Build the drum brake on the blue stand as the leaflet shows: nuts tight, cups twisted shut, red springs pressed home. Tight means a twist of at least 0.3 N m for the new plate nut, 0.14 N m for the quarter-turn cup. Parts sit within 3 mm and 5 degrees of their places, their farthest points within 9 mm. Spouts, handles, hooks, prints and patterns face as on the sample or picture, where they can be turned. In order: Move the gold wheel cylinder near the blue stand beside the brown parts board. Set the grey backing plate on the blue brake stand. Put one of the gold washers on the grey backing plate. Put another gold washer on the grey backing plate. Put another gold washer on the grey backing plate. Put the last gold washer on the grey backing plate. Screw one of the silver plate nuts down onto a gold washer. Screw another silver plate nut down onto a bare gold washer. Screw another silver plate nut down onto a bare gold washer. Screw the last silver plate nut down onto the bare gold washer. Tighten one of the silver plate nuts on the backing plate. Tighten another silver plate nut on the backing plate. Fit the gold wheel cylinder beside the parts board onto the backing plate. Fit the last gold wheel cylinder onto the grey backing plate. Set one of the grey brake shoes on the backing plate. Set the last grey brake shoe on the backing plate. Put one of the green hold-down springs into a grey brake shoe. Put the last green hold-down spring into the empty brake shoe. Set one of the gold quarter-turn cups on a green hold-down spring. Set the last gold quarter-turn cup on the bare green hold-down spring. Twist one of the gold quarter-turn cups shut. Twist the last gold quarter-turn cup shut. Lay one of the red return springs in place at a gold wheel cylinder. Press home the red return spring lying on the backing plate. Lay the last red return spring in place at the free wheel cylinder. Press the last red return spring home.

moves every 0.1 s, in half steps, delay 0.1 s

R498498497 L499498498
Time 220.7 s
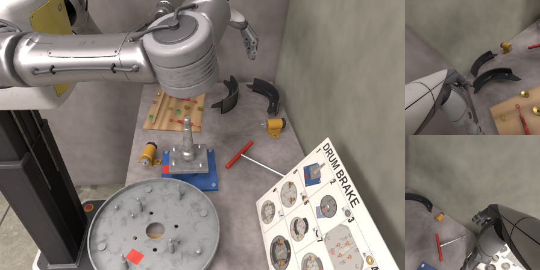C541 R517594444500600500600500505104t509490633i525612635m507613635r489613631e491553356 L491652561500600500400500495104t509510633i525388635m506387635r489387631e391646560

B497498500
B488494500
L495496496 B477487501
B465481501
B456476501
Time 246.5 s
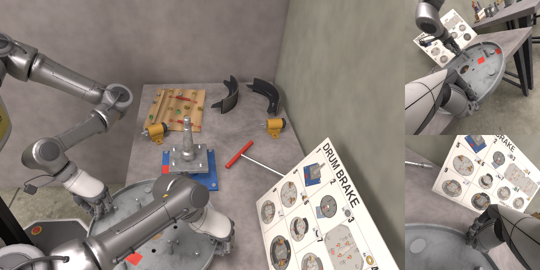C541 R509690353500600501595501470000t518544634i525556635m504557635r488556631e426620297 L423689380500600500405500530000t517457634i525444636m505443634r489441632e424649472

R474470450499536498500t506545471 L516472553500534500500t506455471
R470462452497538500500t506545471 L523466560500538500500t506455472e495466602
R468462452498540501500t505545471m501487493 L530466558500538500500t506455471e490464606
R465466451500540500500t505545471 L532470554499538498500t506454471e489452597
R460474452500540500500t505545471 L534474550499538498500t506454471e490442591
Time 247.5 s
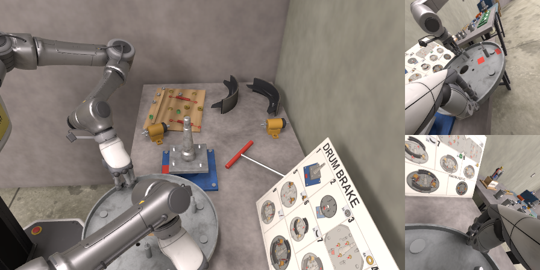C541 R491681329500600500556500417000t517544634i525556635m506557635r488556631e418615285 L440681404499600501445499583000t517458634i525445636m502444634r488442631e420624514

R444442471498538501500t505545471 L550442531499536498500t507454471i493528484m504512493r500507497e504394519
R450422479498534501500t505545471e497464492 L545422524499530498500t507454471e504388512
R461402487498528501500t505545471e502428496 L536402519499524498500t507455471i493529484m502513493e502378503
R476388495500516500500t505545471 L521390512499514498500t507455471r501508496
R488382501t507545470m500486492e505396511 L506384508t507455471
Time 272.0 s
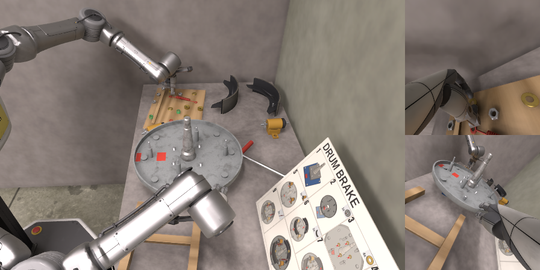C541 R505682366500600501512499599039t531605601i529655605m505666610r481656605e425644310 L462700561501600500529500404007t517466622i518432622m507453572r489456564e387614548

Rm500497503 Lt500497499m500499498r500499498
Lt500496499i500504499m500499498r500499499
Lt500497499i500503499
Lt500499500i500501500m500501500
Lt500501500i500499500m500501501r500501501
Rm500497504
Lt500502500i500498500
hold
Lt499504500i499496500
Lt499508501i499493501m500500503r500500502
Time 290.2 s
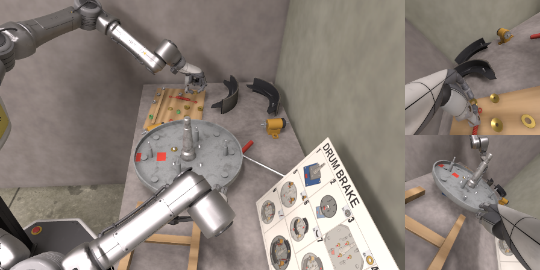C541 R505682367500600501512499599039t531605601i529655605m504666610r481656605e424644309 L492680524501600500403501477006t517465623i518433624m507453572r489455564e386602549

L506446369498528501500t501494498m500500499r500500499e537476476
Rm500497503 L507448366498530501500i501506498
L507454366500530500500m500499498r500499498
Rm500496504 L506456365500530500500
L506464365498530501500t501495499i501505498e557488456
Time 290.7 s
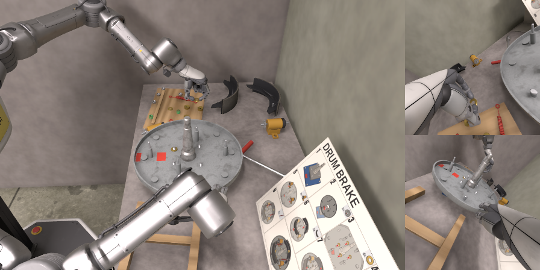C541 R505682367500600501512499599039t531605601i529655605m505666610r481656605e425645309 L494668490500600500400500502006t517465623i518433624m507452570r489454562e396598542

Rm500496504 L506466365498530501500m500500501r500500501
Rm500496505 L506470362500530500500t501496499i501504498r500501502
Rm500496505 L506476362500530500500m500501502
Rm500496505 L507482366500528500500e562498435
Rm500496504 L506494375500526500500e559500432
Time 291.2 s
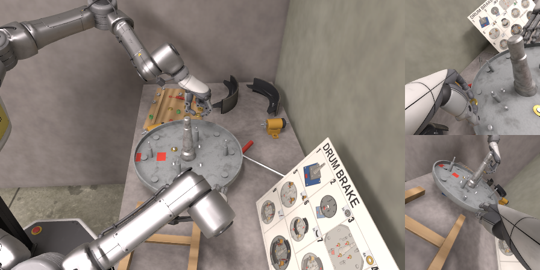C541 R505682366500600501512499599039t531605601i529655605m505666610r481656605e425644309 L496663459500600500403500526006t517465623i519433624m507453572r489455564e410596529

L502520404500520500500
L501546440497514500500
L500554476
L500546493499502498500
L497526500
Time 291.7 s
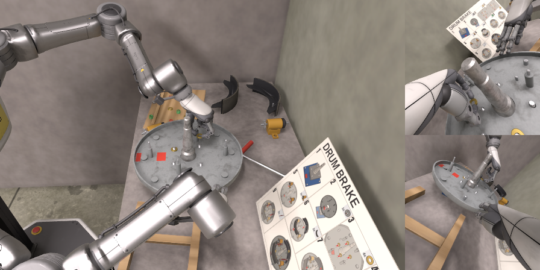C541 R505682366500600501512499599039t531605601i529655605m505665610r481656605e424644309 L497672444500600500407500536006t517465623i519433624m507453572r489455564e417602521

Rm499496505 L497508500
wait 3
Rm500496504
L498498501
L498500504
hold
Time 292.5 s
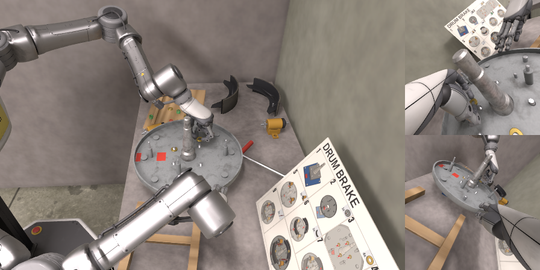C541 R505682366500600501512499599039t531605601i529655605m505665610r481656605e424644309 L497673444500600500407500536006t517465623i519433624m507453572r489455564e417603521

hold
Rm500497504
hold
hold
L497512500
Rm499497503 L494526499
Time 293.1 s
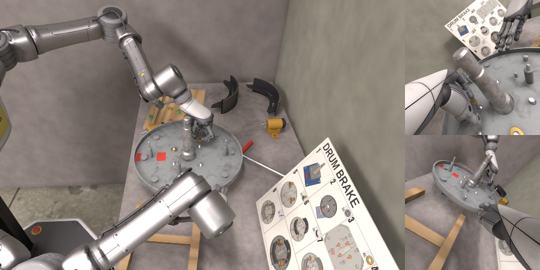C541 R505682366500600501512499599039t531605601i529655605m505666610r481656605e424644309 L497674445500600500407500536006t517465623i519433624m507453572r489455564e417604521

L494530499
L497524500
L497522500
L497518500t500497499i500503499m500500501r500500501
Rm500496504 L497512500t500499500i500501500
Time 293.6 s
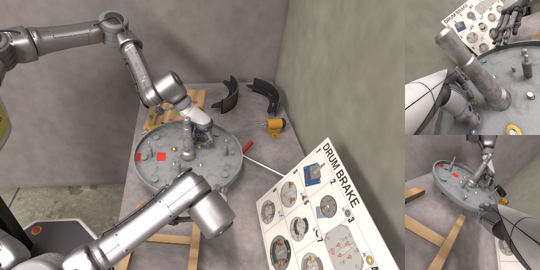C541 R505682366500600501512499599039t531605601i529655605m505666610r481656605e424644309 L497680444500600500407500536005t517464623i519433624m507453572r489455564e417609521

Lt500501500i500500501m500500499r500500499
Lt500502500i500499500m500500499r500500499
hold
Lt500502500i500498499
Lt500504500i500496500
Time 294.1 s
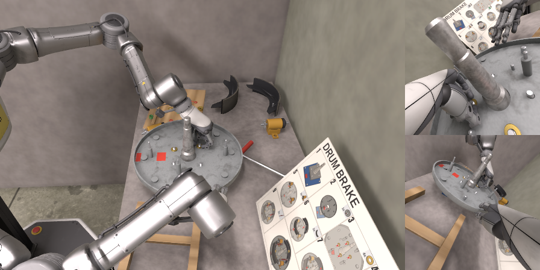C541 R505682366500600501512499599039t531605601i529655605m505666610r481656605e424644309 L497682444500600500407500536007t517466623i518432624m507453572r489455564e417609521

Lt500504500
Lr500501500
hold
Lt500501500
Rm499497504
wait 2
L497476502
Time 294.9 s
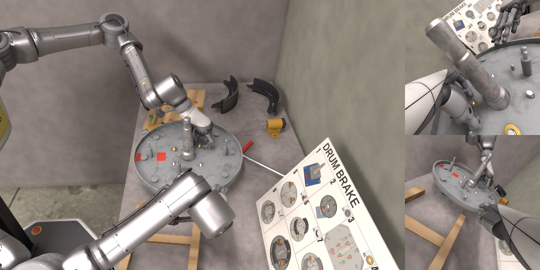C541 R505682366500600501512499599039t531605601i529655605m505666610r481656605e424644309 L497682444500600500407500536014t516471623i518428624m507453572r489455564e417609521

Re506496508 L492454506500502500500t500502500i500499500m500500502r500501501e496466505
L481434514499512498500t499504500i499496500m500500505r500501504e485446521
L462434525500522500500m500500506r500501505
L435452550500540500500i499498499r500500505
L410476570500558500500t500500499m500500503r500500503
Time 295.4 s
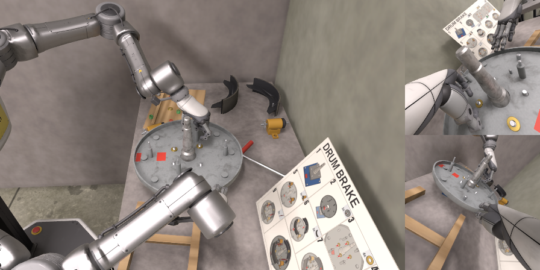C541 R505682366500600501512499599039t531605601i529655605m505666610r481656605e424644309 L492670448500600500411500546019t516474623i517424624m507453578r489457569e411597529

Rm500497503 L396496585498568501500
L397506590500570503500
Rm500497503 L410512590500570503500
L426514588500568503500
L441520595500568503500
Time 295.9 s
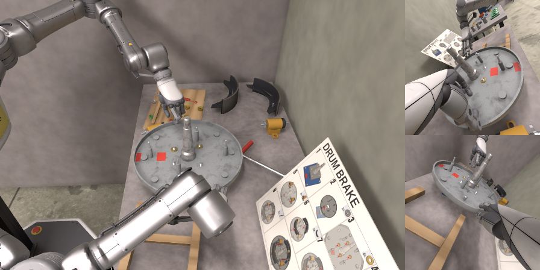C541 R505682366500600501512499599039t531605601i529655605m505666610r481656605e424644309 L466671472501600500457500590019t516474622i517425623m507453580r489457571e391588544

L453524606500570503500
L470530616500572503500
L488534623500572503500e520544493
L503536626501572502500
L511538628501570502500
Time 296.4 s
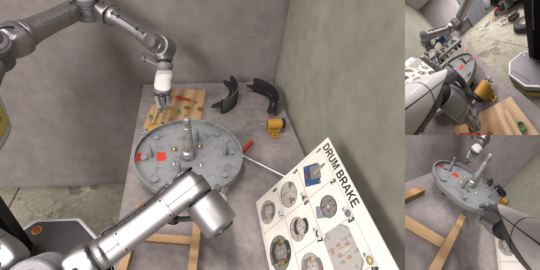C541 R505682367500600501512499599039t531605601i529655605m505666610r481656605e425644309 L460678502501600499518501598019t516474622i517425623m507453580r489457571e389598547

L513538619502566503500
L513536609504558502500e561544455
L508536576504542502500
L501534539503522500500
L498524514503510500500
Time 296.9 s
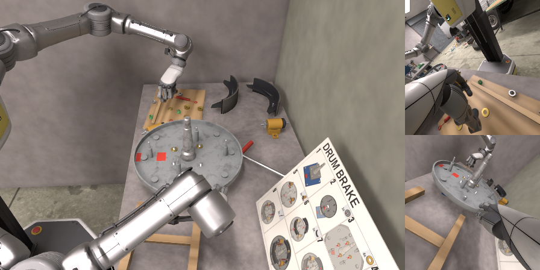C541 R505682367500600501512499599039t531605601i529655605m505665610r481656605e424644309 L463687525500600499556501583019t516474622i517425623m507453580r489457571e399608540

hold
L499500498
hold
hold
hold
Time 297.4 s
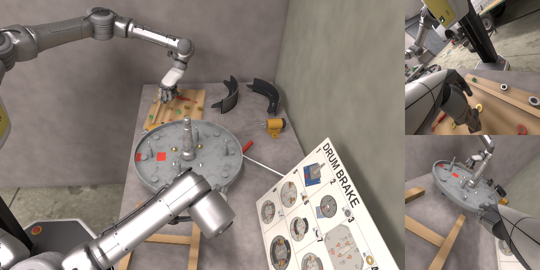C541 R505682367500600501512499599039t531605601i529655605m505665610r481656605e424644309 L463689526500600500558500582019t516474622i517425623m507453580r489457571e400609539

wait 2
L498498497
hold
L498496497
hold
Rm499498503
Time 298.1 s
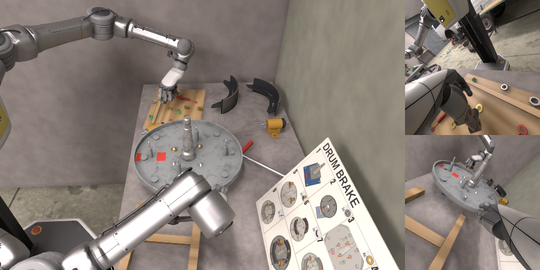C541 R505682367500600501512499599039t531605601i529655605m505666610r481656605e424644309 L463689525500600500558500582019t516474622i517425623m507453580r489457571e400609539

L498500497
L498512497
Rm500499501 L499526496
L499532496
L499532496
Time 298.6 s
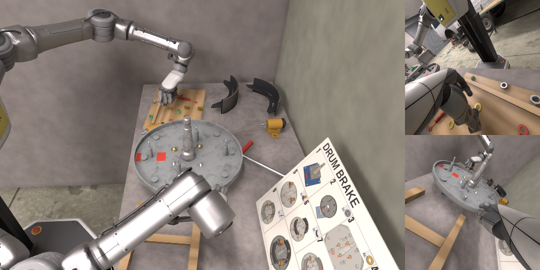C541 R505682366500600501512499599040t531605601i529655605m505666609r481656605e424644309 L463694525500600500558500582019t516474622i517425623m507453580r489457571e401612538

Rm500498502 L498530497
L496528498
Rm499497503 L496516498
hold
Rm499497503 Li500500501
